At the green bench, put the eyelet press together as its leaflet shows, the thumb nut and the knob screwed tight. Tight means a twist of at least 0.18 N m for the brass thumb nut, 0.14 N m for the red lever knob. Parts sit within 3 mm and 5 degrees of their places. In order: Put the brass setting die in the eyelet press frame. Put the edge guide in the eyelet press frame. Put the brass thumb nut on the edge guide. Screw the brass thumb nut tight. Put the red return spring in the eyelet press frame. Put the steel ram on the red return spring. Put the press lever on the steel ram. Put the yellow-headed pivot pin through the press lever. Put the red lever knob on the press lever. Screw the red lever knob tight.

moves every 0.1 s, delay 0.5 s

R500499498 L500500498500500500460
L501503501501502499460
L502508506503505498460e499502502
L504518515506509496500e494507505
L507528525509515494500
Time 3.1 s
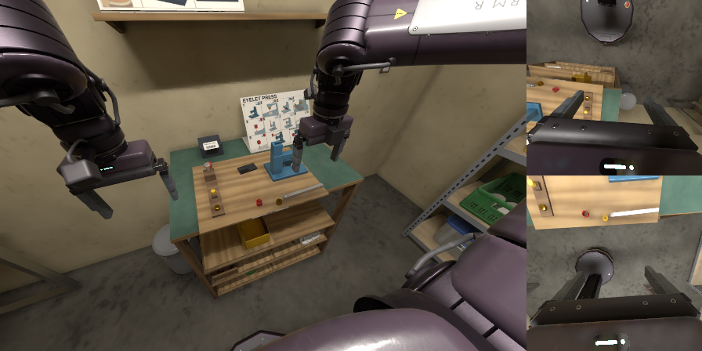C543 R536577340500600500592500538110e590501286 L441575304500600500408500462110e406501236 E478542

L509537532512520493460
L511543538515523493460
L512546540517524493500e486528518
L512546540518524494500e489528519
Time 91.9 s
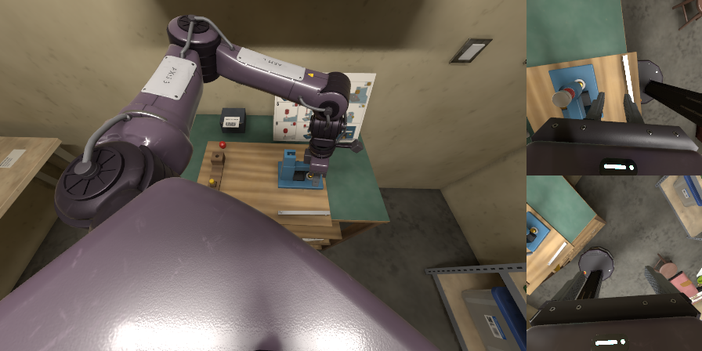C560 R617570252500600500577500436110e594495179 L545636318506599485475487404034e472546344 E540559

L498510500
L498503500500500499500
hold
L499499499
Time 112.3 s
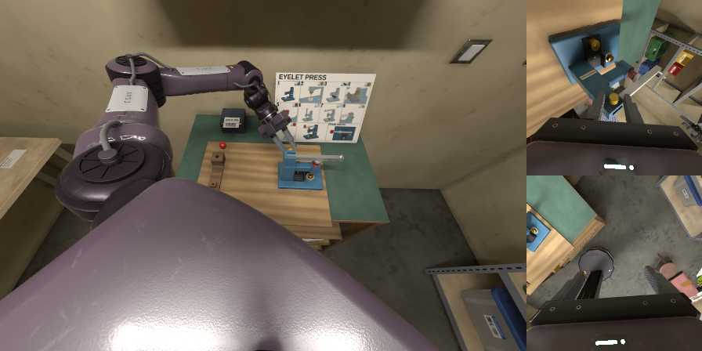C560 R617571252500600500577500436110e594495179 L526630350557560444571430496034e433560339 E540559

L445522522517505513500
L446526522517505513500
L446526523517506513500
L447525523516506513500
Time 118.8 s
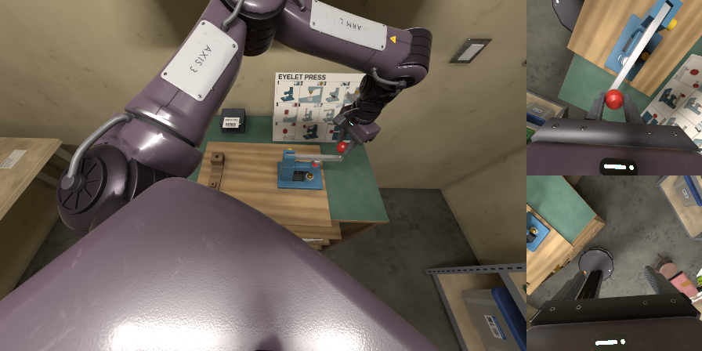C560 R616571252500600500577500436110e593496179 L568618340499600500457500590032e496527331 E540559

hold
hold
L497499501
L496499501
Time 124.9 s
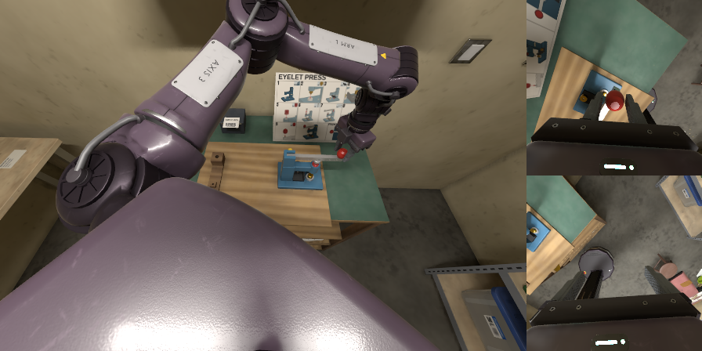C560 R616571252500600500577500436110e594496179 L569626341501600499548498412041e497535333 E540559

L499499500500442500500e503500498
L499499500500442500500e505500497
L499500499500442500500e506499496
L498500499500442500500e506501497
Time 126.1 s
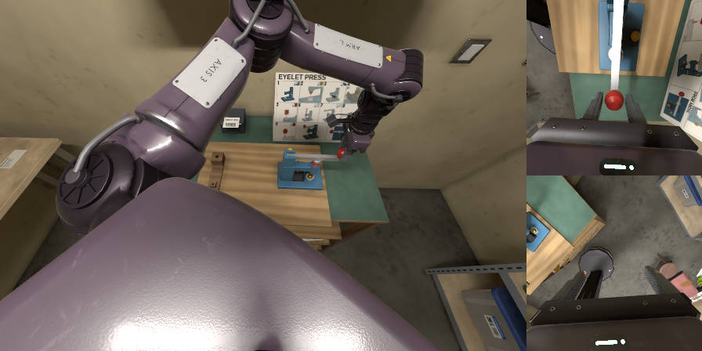C560 R616571252500600500577500436110e594496179 L569625341499600502497498600040e498533332 E540559

L498500499500554500500
L498500499500558500500
L498500499500558500500
L498500500500558500500e504487492
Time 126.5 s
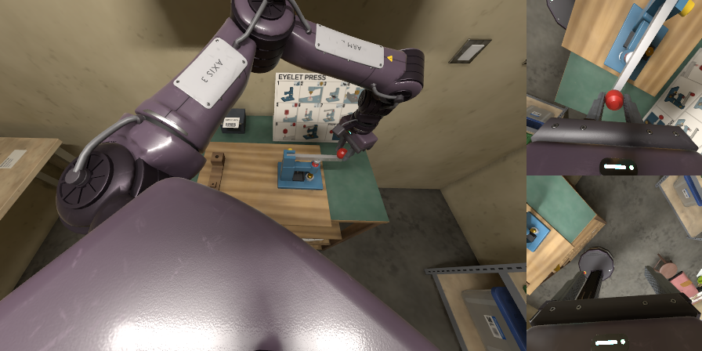C560 R616571252500600500577500436110e594496179 L569626341499600502468498595033e499534332 E540559

L497500500500558500500
L497499500500558500500e501495497
L497500500500558500500
L498500500500558500500e502499498
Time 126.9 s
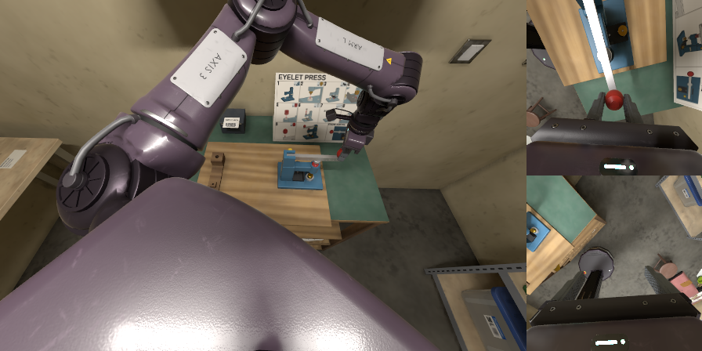C560 R616571252500600500577500436110e594496179 L569626341500600502537498593033e499529331 E540559

L498500500500558499500e502502499
L498500500500558499500e502503500
L498500500500559499500e503502499
L498500500500558500500e503503499
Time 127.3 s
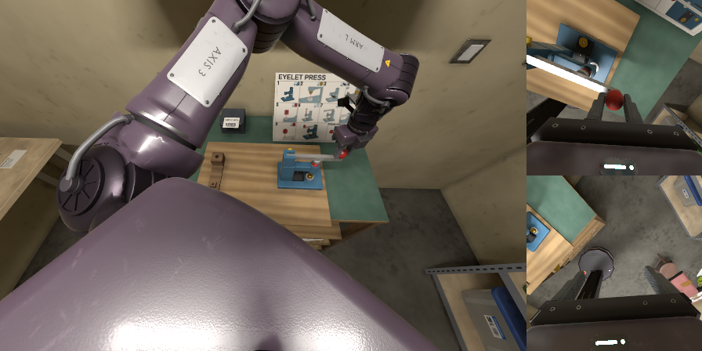C560 R616571252500600500577500436110e594496179 L569626341501600501595499530033e499524329 E540559

L499500500500558500500e504504499
L499500500500558499500e504503499
L499499500500558499500e503503499
L498499500500558500500e503505500
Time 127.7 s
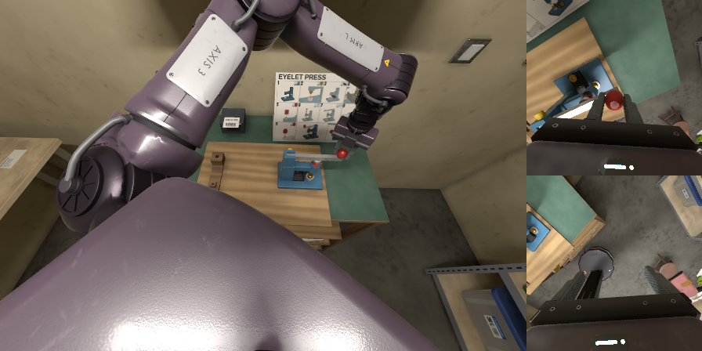C560 R616571252500600500577500436110e594496179 L569625341501600499576499436033e499523328 E540559

L499500500500558500500e505506500
L499500500500559500500e505505499
L499500500500559500500e504505499
L499500500500558499500
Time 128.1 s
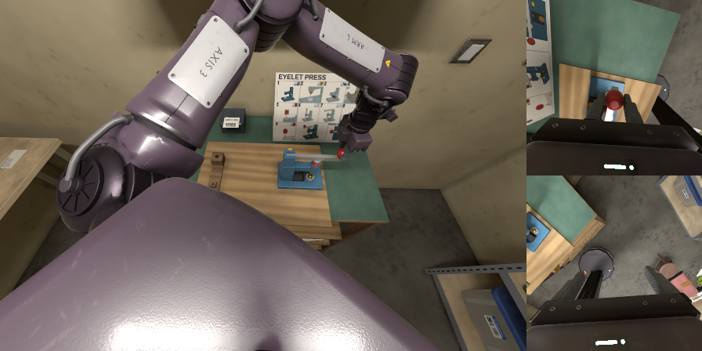C560 R617571252500600500577500436110e594496179 L569626341500600498509498400033e500524328 E540559

L499500500500557499510
L499500500500548500507
L499500500500536500500
L498499500500520499500
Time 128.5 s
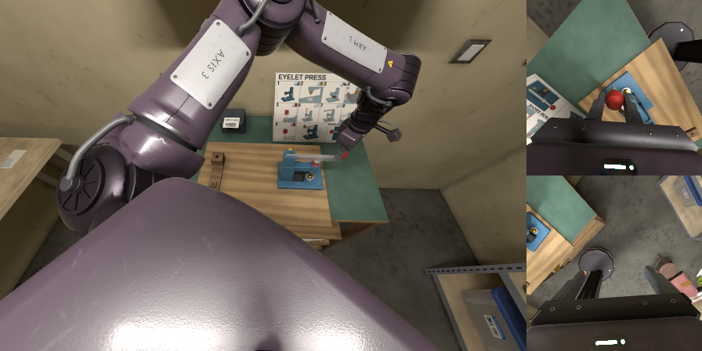C560 R616571252500600500577500436110e594496179 L569626341499600499421498439033e500525328 E540559

L498499500
hold
L498499499500500500500
L498499499
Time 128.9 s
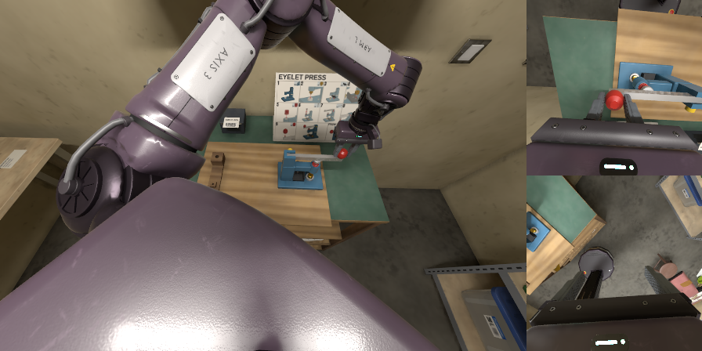C560 R617571252500600500577500436110e594496179 L569626341498600500401498512041e502522325 E540559

hold
hold
hold
hold
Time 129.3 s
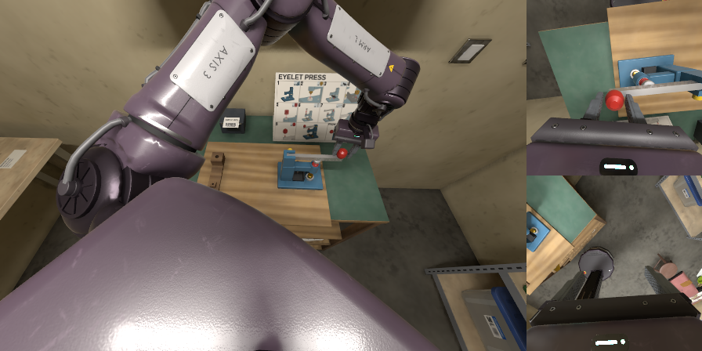C560 R616571252500600500577500436110e594496179 L569626341499600500403499523040e502520324 E540559

L498499500500485500500
L498499500500469500500
L498499500500456500500
L498499500500447500500
L498499500500443500500
L498500500500442500500
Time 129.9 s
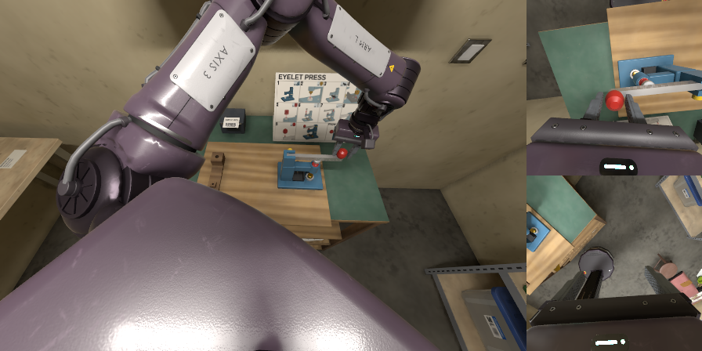C560 R616571252500600500577500436110e594496179 L569626341498600500403498524040e502520324 E540559

L498500499500442500500
L498499499500442500500
L498499499500442500500
L498499499500442500500
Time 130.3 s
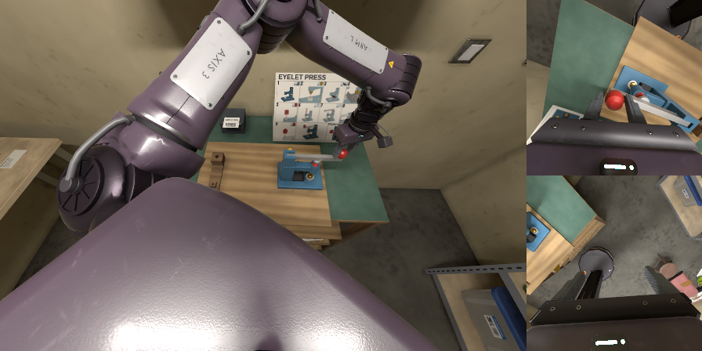C560 R616571252500600500577500436110e594496179 L569626341499600499408498461040e500525328 E540559

L498500500500442500500e498508503
L498500500500442500500e501503500
L498499499500442500500e502500499
L499499499500442500500e502500499
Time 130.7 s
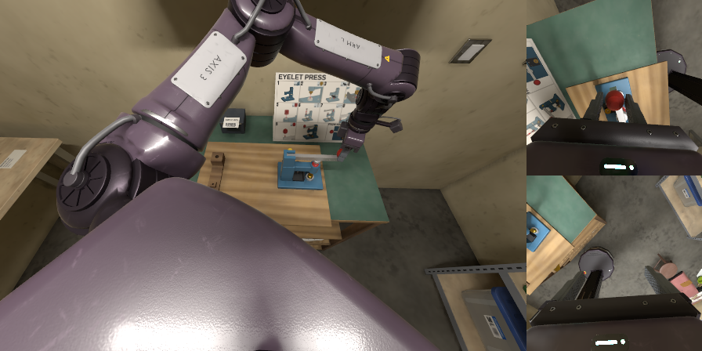C560 R616571252500600500577500436110e594496179 L569626341500600498472498404040e498531332 E540559

L499499499500442500500e503502499
L499499499500442500500e503500498
L498499500500442500500e505499497
L499499500500442500500e503500498
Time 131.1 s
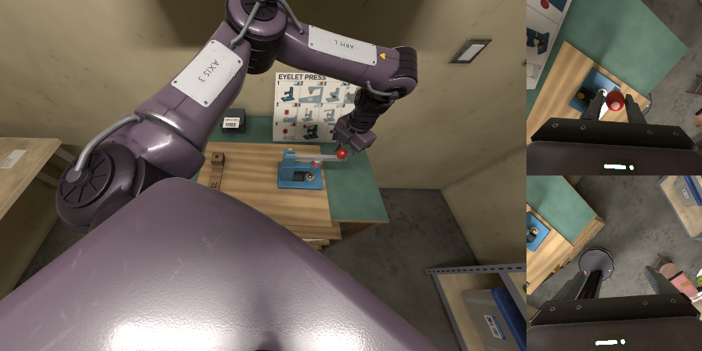C560 R616571252500600500577500436110e594496179 L569626341501600499557498418040e496535334 E540559

L498500499500442500500e504501498
L498500499500442500500e505500497
L498499500500442500500e507500496
L499499500500442500500e505501497
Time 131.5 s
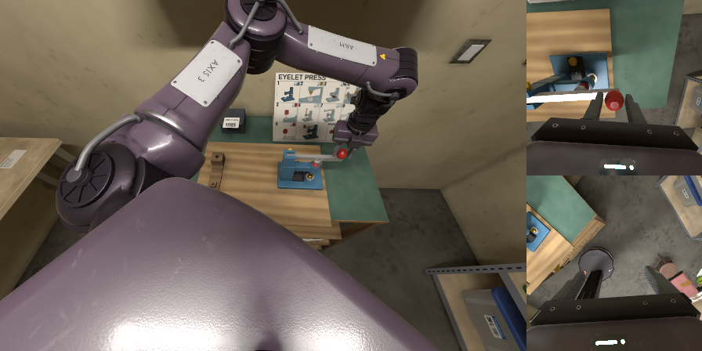C560 R616571252500600500577500436110e594496179 L569626341502600500600499493040e496535334 E540559

L499500500500442500500e505501497
L498500500500444500488e506501497
L498499500500452500500e504502498
L498499499499466500500e504499497
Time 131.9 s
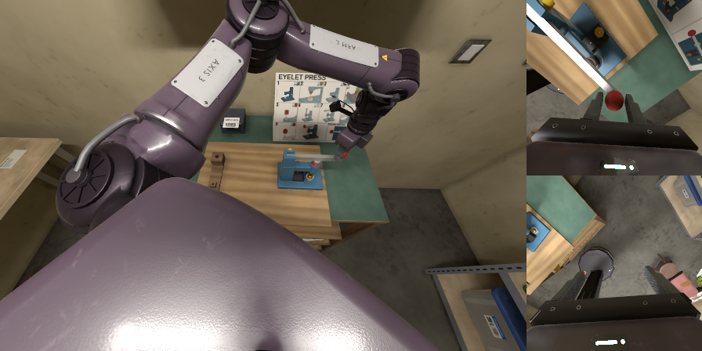C560 R616571252500600500577500436110e594496179 L569626341501600502568498573040e497534333 E540559

L498499499499494500500
L498499500500522500500
L498499499500543499500
L498499499500554499500
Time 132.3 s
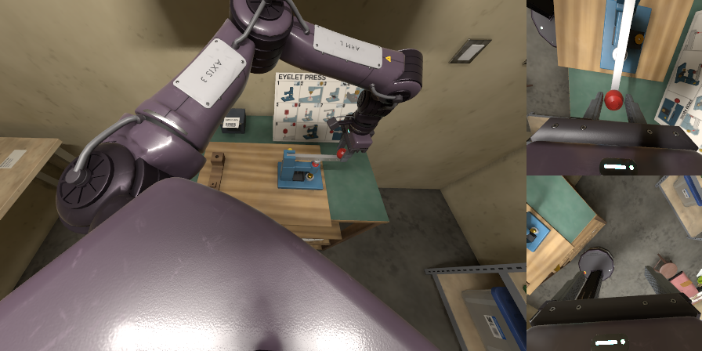C560 R616571252500600500577500436110e594496179 L569626341499600502487498599040e498534332 E540559

L498499500500557500500
L498499500501558500500e505487492
L498499500501558500500
L498499499500558500500e502494496
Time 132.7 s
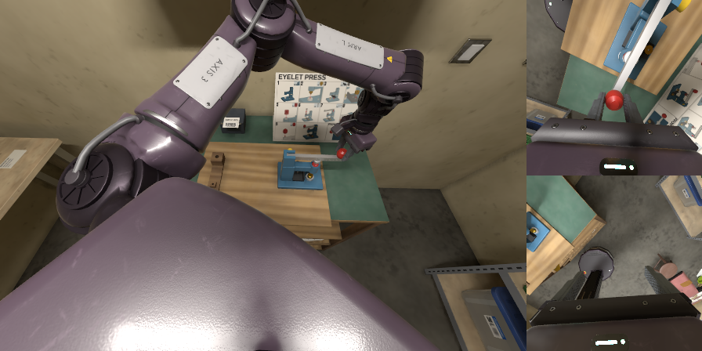C560 R616571252500600500577500436110e594496179 L569626341499600501468499595032e499532332 E540559

L498499500500558500500
L498499500500558499500e501499499
L498499500500558499500
L498499500500559500500e503500498
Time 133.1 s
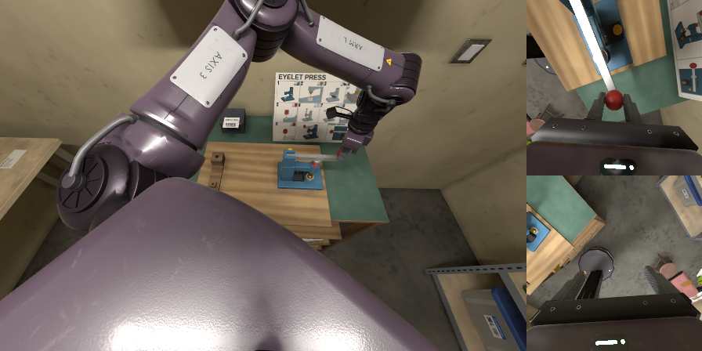C560 R616571252500600500577500436110e594496179 L569626341500600501556499583032e499527330 E540559

L498499500500559499500e502501499
L498499500500558499500e502502500
L498499500500558499500e503502499
L498499500500558499500e503503499
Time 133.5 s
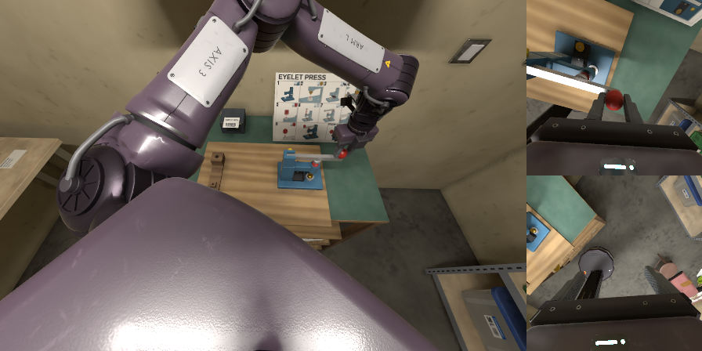C560 R616571252500600500577500436110e594496179 L569626341501600501600499508032e499524329 E540559

L498499500500558500500e504504499
L498499500500558500500e505505499
L498499500500559499500e504503499
L499499499500559499500e504505500
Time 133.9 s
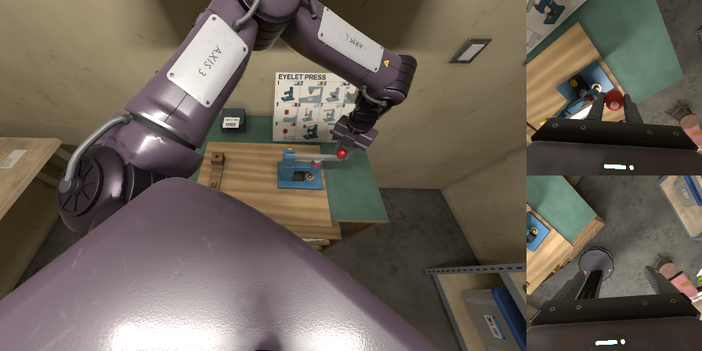C560 R616571252500600500577500436110e594496179 L569626341501600499569499427032e499523328 E540559

L499499499500558500500e504508501
L498499500500558500500e505504498
L498499500500558500500
L499499500500557500510
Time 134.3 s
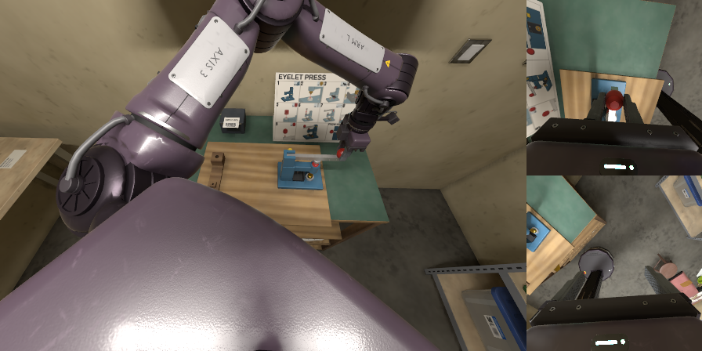C560 R616571252500600500577500436110e594496179 L569626341500600498487498401032e500524328 E540559

L499499499500548500508
L498499499500534500500
L498499500500505500500
L498500500500477500500
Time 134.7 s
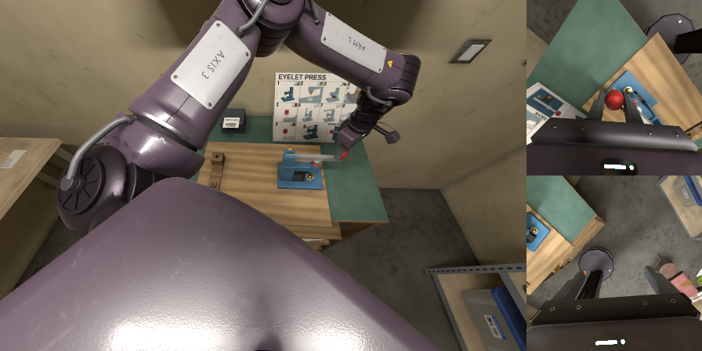C560 R616571252500600500577500436110e594496179 L569626341499600499415498448032e500525328 E540559

L498500500500458500500
L498499501500446499500
L497500500500442500500
L497500499500442500500
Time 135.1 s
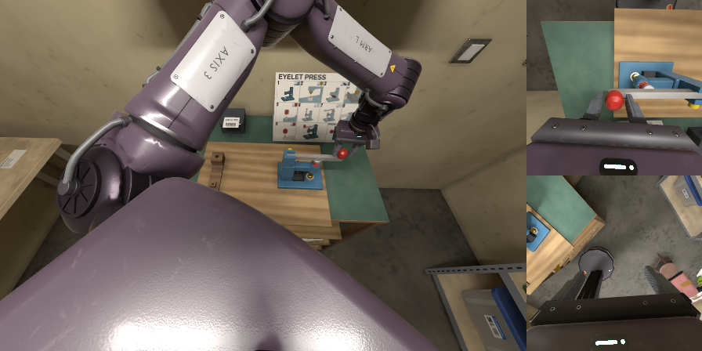C560 R616571252500600500577500436110e594496179 L569626341498600500401498517042e503520324 E540559

L498499499500442500500
L498499499500442500500
L498500500500442500500
L498500500500442500500
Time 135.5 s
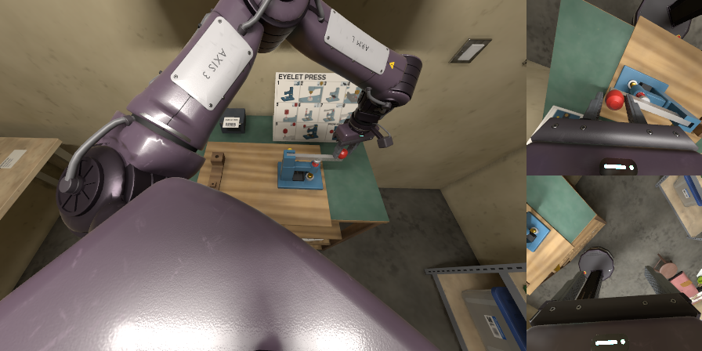C560 R616571252500600500577500436110e594496179 L569626341499600499408498462040e501524327 E540559

L498499500500442500500e500510503
L498499499500442500500e501505501
L498499499500442500500e503501499
L499499499500442500500e502501499
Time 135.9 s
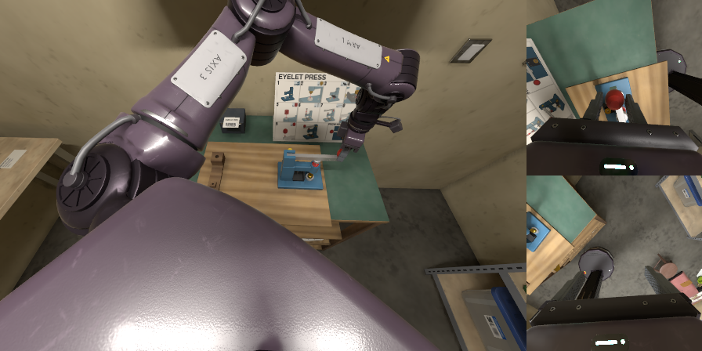C560 R616571252500600500577500436110e594496179 L569626341500600498472498404040e498531332 E540559

L499499499500442500500e502501499
L498500499500442500500e503499498
L499499500500442500500e504498497
L499499499500442500500e505500497
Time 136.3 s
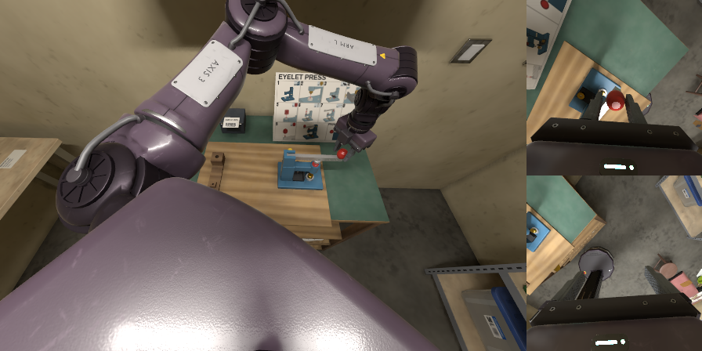C560 R616571252500600500577500436110e594496179 L569626341501600499557498418040e496535334 E540559

L498500499500442500500e505499497
L498500500500442500500e506500497
L499499500500442500500e506502497
L499499499500442500500e507501496
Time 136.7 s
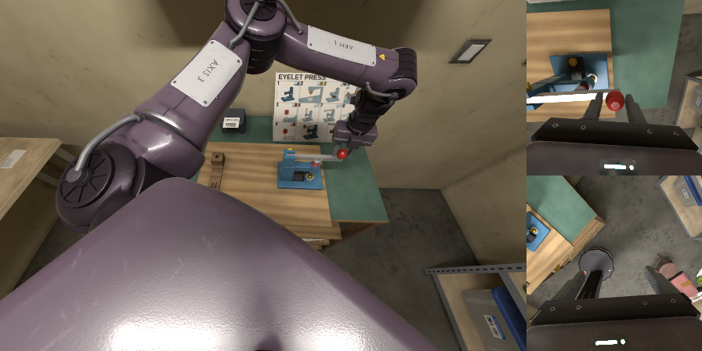C560 R616571252500600500577500436110e594496179 L569626341501600500600499493040e496535334 E540559

L498500500500442500500e506499496
L498499500500443500488e506502497
L498499500500452500500e503501498
L498500500500464500500
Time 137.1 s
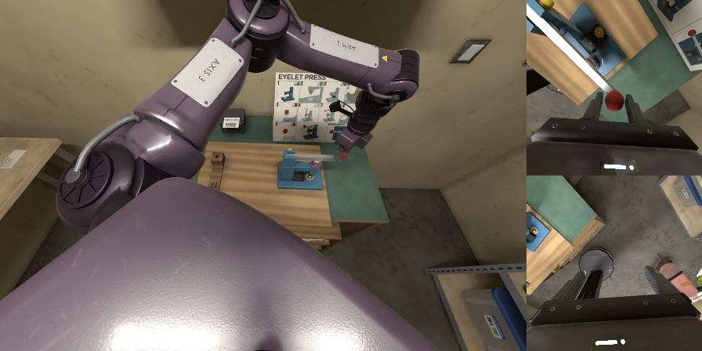C560 R616571252500600500577500436110e594496179 L569626341501600502568498573040e497534333 E540559

L498499500500480499500
hold
hold
L498499499500500500496
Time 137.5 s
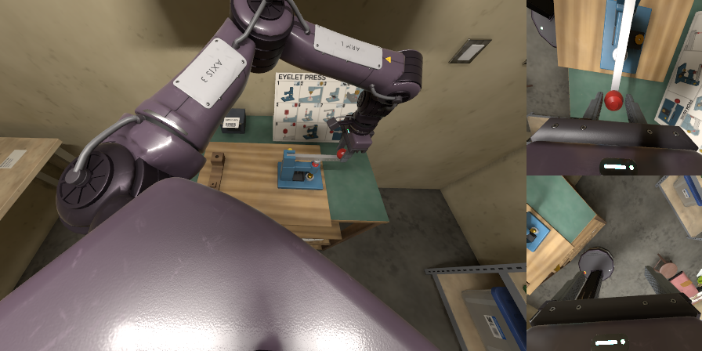C560 R616571252500600500577500436110e594496179 L569626341499600502486498599040e499534332 E540559

hold
hold
L499499499499515500500e504495496
L499499499499531500500
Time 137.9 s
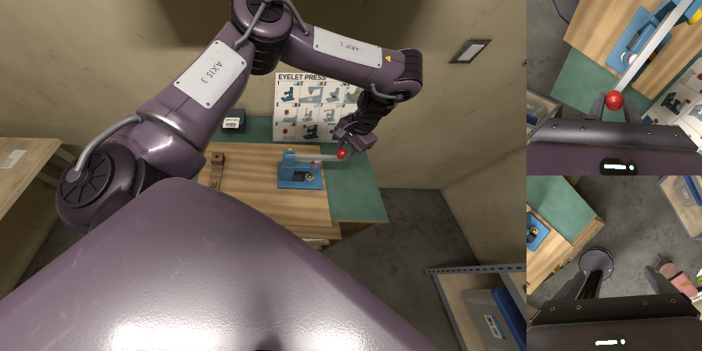C560 R616571252500600500577500436110e594496179 L569626341499600502454498589032e498535333 E540559

L499499499500544500500
L498499499500553500500
L498499499500557500500e504486492
L498499499500558500500
L498499499500558500500e503493495
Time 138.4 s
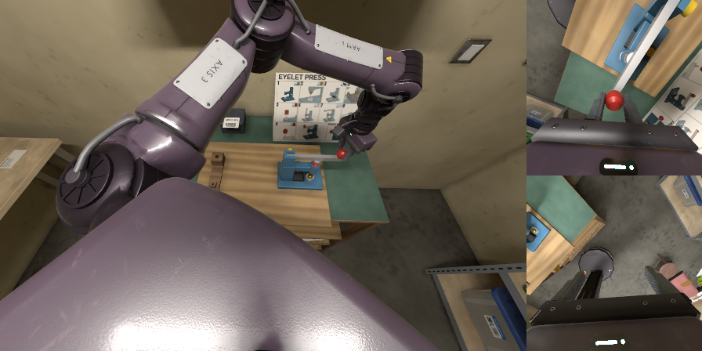C560 R616571252500600500577500436110e594496179 L569626341499600501468499595032e499534332 E540559

L498499500500558500500
L498499500500558500500e502496497
L497499500500558500500e500500500
L497499500500558500500
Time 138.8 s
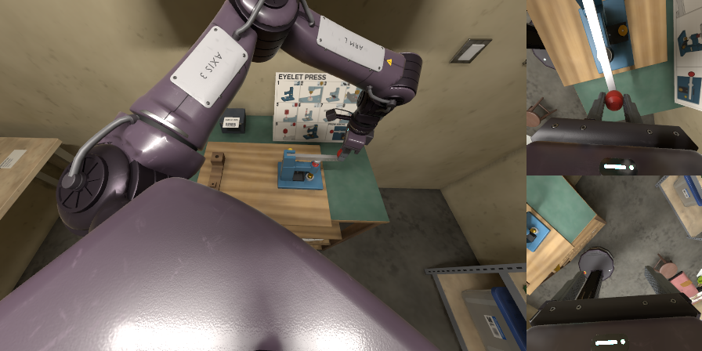C560 R616571252500600500577500436110e594496179 L569626341500600501537499593032e499528330 E540559

L497499500500558500500e503498497
L498499500501558500500e502503500
L498499500500558500500
L498499500500558500500e504500497
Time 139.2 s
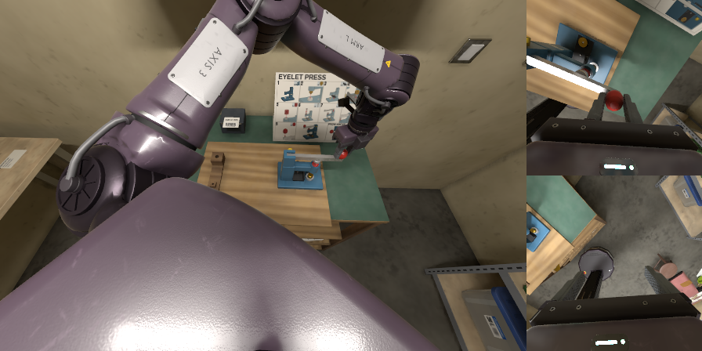C560 R616571252500600500577500436110e594496179 L569626341501600501598499519032e499525329 E540559

L498499500500558500500e503503499
L498499500500558500500e504504499
L498499500500558499500e504503499
L498499500500558499500e504505500
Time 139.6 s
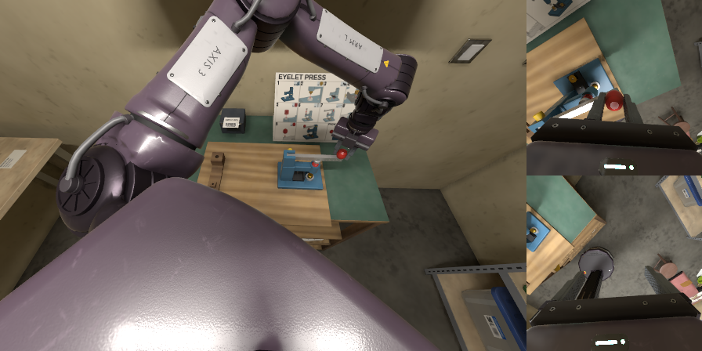C560 R616571252500600500577500436110e594496179 L569626341501600500577499436032e499524329 E540559

L499499500500559500500e505507500
L499500500500558500500e505506499
L499499500500558499500e504504499
L499499500500559499500
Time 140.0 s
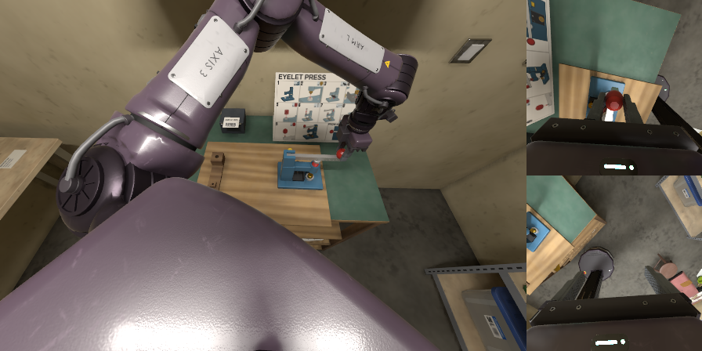C560 R616571252500600500577500436110e594496179 L569626341500600499498499400032e500524328 E540559

L499500500500557500510
L499500499500548500508
L499499499500534499500
L498499500500506499500
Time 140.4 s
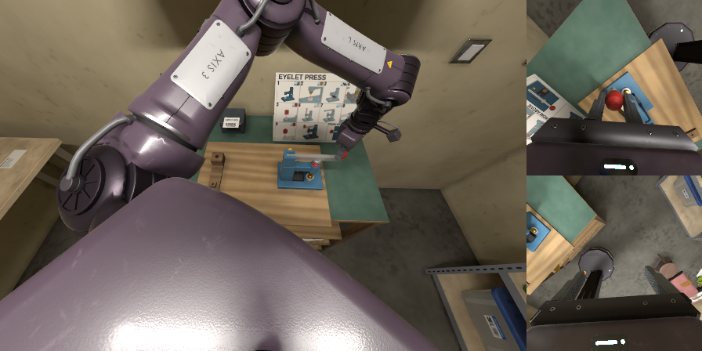C560 R616571252500600500577500436110e594496179 L569626341499600499421498439032e500525328 E540559

L498499500500477500500
L498500500500457500500
L498500500500446500500
L497500500500443500500
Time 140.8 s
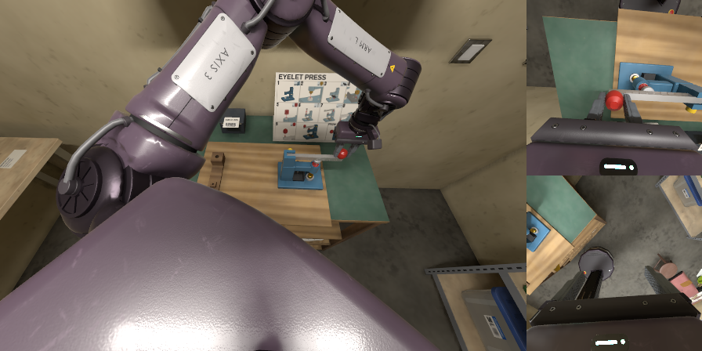C560 R617571252500600500577500436110e594496179 L569626341498600499401498512032e503521325 E540559

L498499500500442500500
L498499499500442500500
L498499499500442500500
L498499500500442500500
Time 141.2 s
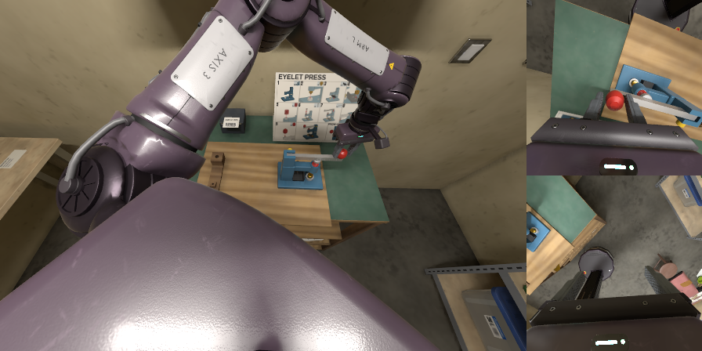C560 R616571252500600500577500436110e594496179 L569626341499600499404498472040e502523326 E540559

L498500499500442500500
L498500499500442500500e499509503
L498500499500442500500
L498499499500442500500e501502500
